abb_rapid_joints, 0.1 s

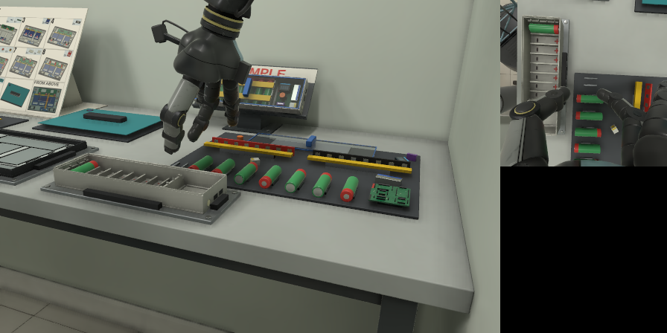R joints 12 39 26 105 0 52 -36, 637 153 73, -26 23 -94, 69 73 -1, 48, tips 0 -37 176, 30 125 157, 0 35 178, -30 125 157. Torso joints 449. Base. Camera 467 -523 269, 37 86 -34, 92 -39 2
MoveAbsJ [12.1,39.4,26.4,104.7,-0.3,51.7,-35.5], vmax, fine, tool0;
g_MoveTo 48.1;
Set_thumb [0.0,-36.7,175.6];
Set_index [30.3,125.0,156.7];
Set_middle [0.0,34.7,178.2];
Set_ring [-30.3,125.0,156.7];
Set_torso [449.3];
Set_base [0.0,0.0,0.0];

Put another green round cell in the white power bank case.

MoveAbsJ [12.8,44.0,26.6,99.2,0.4,54.9,-36.9], vmax, fine, tool0;
g_MoveTo 48.8;
Set_thumb [0.0,-36.1,175.6];
Set_index [30.3,124.9,156.8];
Set_middle [0.0,35.6,178.8];
Set_ring [-30.3,124.9,156.8];
Set_base [-0.1,0.0,0.0];
